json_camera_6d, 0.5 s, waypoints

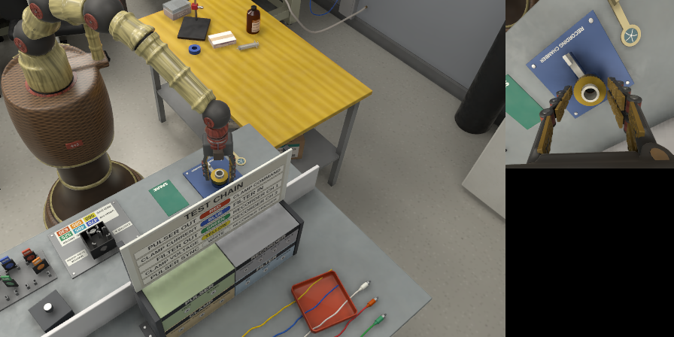R -112 20 1535, -3 63 78, 99 -6 8, 67. Base. Camera 1261, 4 -63 -78
{"arm": {"position": [-0.112, 0.020, 1.535], "rotation": [-0.100, -0.773, 0.626, 0.995, -0.061, 0.084], "gripper": 0.067}, "base": [0.000, 0.000, 0.000]}

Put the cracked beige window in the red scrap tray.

{"arm": {"position": [-0.111, 0.006, 1.519], "rotation": [-0.137, -0.772, 0.621, 0.990, -0.088, 0.109], "gripper": 0.067}, "base": [0.000, 0.000, 0.000]}
